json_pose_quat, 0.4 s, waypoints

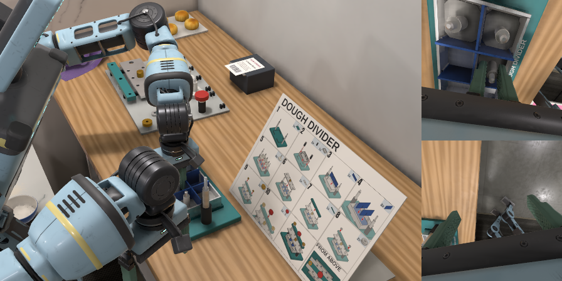R 468 -363 1058, 0 0 -100, -64 -77 0, 110. L 463 34 881, 0 0 -100, -87 -50 0, 18. Base. Camera 577 -953 1789, -2 79 -61, 100 2 -1
{"right": {"position": [0.468, -0.363, 1.058], "rotation": [0.001, 0.941, -0.340, 0.000], "gripper": 0.110}, "left": {"position": [0.463, 0.034, 0.881], "rotation": [0.001, 0.866, -0.499, 0.001], "gripper": 0.018}, "base": [0.000, 0.000, 0.000]}

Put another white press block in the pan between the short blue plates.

{"left": {"position": [0.463, 0.034, 0.884], "rotation": [0.002, 0.867, -0.499, 0.000], "gripper": 0.030}, "base": [-0.001, 0.000, 0.000]}
